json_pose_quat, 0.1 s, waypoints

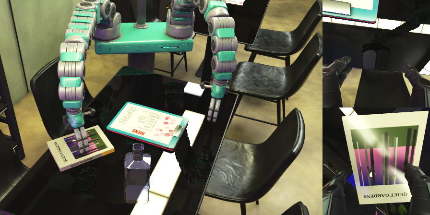R 825 -378 40, 1 0 -100, 93 37 1, 126, tips 0 -75 145, 12 74 147, -12 74 146. L 762 222 92, 0 0 -100, -89 46 0, 113, tips 0 66 145, 12 -64 147, -12 -65 147. Camera 1934 -291 1065, -77 18 -62, 18 98 6
{"right": {"position": [0.825, -0.378, 0.040], "rotation": [0.002, 0.563, 0.827, 0.003], "gripper": 0.126, "thumb": [0.000, -0.075, 0.145], "index": [0.012, 0.074, 0.147], "middle": [-0.012, 0.074, 0.146]}, "left": {"position": [0.762, 0.222, 0.092], "rotation": [0.001, 0.520, -0.854, -0.001], "gripper": 0.113, "thumb": [0.000, 0.066, 0.145], "index": [0.012, -0.064, 0.147], "middle": [-0.012, -0.065, 0.147]}}

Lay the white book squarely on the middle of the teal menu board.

{"right": {"position": [0.826, -0.379, 0.042], "rotation": [0.004, 0.559, 0.829, 0.007], "thumb": [0.000, -0.072, 0.145], "index": [0.012, 0.072, 0.147], "middle": [-0.012, 0.071, 0.146]}, "left": {"position": [0.762, 0.218, 0.095], "rotation": [0.001, 0.538, -0.843, 0.004], "gripper": 0.110, "thumb": [0.000, 0.063, 0.145], "index": [0.012, -0.062, 0.147], "middle": [-0.012, -0.063, 0.147]}}
